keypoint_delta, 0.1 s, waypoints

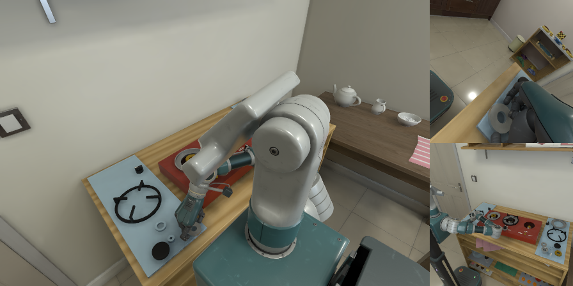R -100 698 410, -1 100 0, -54 -1 -84, 34, tips 15 13 110, 15 81 111, 6 44 74, -10 40 66, -22 39 59. Base. Camera 1558, -2 61 79, 100 4 0

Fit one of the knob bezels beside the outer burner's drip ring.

R501500501494500492502499504t501505496i501496496m500500500r500500500l501500501 B500500500
